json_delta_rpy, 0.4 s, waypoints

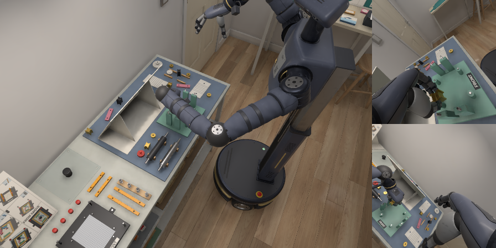R 440 23 520, 0 0 -100, 100 0 0, 96, tips 15 -12 123, 21 106 124, 4 106 125, -13 107 122, -28 104 102. L 558 166 163, 1 -1 -100, 7 100 -1, 16, tips 15 -27 124, 21 -58 126, 4 -59 125, -12 -52 122, -28 -54 109. Base. Camera 325 973 1194, 12 -56 -82, -97 -25 4

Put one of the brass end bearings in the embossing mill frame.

{"right": {"position": {"x": -0.1, "y": 0.1, "z": 0.0}}, "left": {"position": {"x": 2.4, "y": 32.7, "z": -9.3}, "rotation": {"roll": 0.1, "pitch": 0.1, "yaw": -10.3}, "grip": 0.01, "thumb": {"thumb_x": 1.2, "thumb_y": -12.3, "thumb_z": -3.3}, "index": {"index_x": -0.6, "index_y": 7.9, "index_z": -2.9}, "middle": {"middle_x": 0.3, "middle_y": 3.2, "middle_z": -1.8}, "ring": {"ring_x": 0.0, "ring_y": 0.1, "ring_z": 0.0}, "little": {"little_x": 0.1, "little_y": 0.0, "little_z": 0.0}}}
